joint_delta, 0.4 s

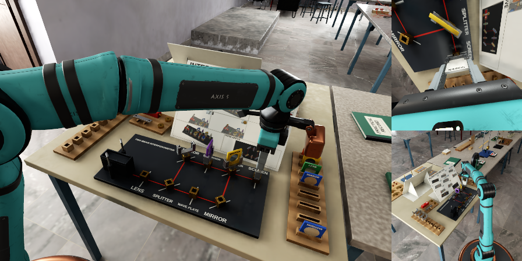R joints 27 14 88 0 78 46, 714 -338 109, 0 0 -100, 96 28 0, 49. Base. Camera 200 -468 580, 64 47 -61, 61 -79 3

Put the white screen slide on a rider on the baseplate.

R500501510500489500519
